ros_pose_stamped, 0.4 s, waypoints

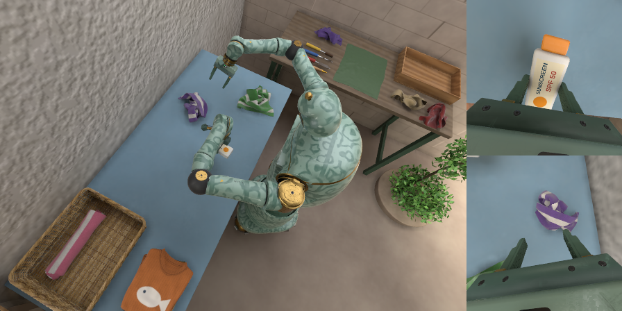R 601 -241 220, 23 37 -90, 97 0 25, 72. L 431 55 127, -1 0 -100, -9 -100 0, 58. Base. Camera 251 560 1148, 9 -43 -90, -90 -43 12
right_pose: {position: {x: 0.6012, y: -0.2415, z: 0.2201}, orientation: {x: -0.671, y: -0.706, z: -0.221, w: 0.045}}
right_gripper: {position: 0.0724}
left_pose: {position: {x: 0.4305, y: 0.0554, z: 0.1271}, orientation: {x: 0.999, y: -0.047, z: -0.002, w: 0.001}}
left_gripper: {position: 0.0577}
base: {forward: 0.0000, left: 0.0000, turn_left: 0.000}

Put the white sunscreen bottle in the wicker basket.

right_pose: {position: {x: 0.6011, y: -0.2418, z: 0.2201}, orientation: {x: -0.671, y: -0.706, z: -0.221, w: 0.045}}
left_pose: {position: {x: 0.4763, y: 0.1230, z: 0.1640}, orientation: {x: 1.000, y: -0.019, z: 0.000, w: 0.000}}
left_gripper: {position: 0.0527}
base: {forward: 0.0001, left: -0.0002, turn_left: 0.000}
